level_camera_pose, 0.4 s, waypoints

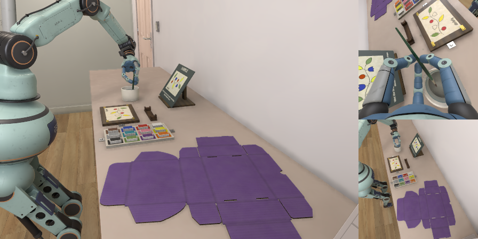R -225 305 1357, 23 62 -75, -62 69 38, 10, tips 0 -13 146, 10 6 145, -12 7 146. Base. Camera 418, 0 35 94, 100 0 0
R444576589523562425438569538010t500500500i500500500m500500500 B500500500

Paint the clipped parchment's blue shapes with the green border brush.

R439576587523562425438569537000t500501499i496498498m502501499
